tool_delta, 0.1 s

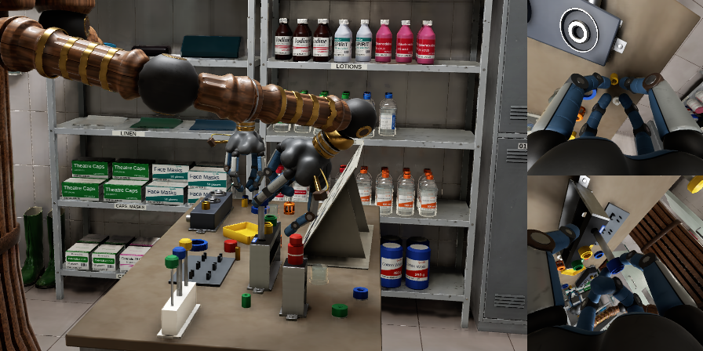R 8 395 1621, -66 68 32, -64 -73 25, 46, tips 0 -91 179, 23 3 182, 0 -26 113, -22 -1 181. L -52 531 2343, 0 100 0, -86 0 51, 28, tips 0 24 179, 24 0 179, 0 -24 178, -24 0 178. Base. Camera 601, 0 21 98, 100 -1 0

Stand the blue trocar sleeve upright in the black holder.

R500495501500500500501t500500500i488499495m500500500r512501495 L500500500500500500501t500500500i501500500m500500500r500500500 B500500500
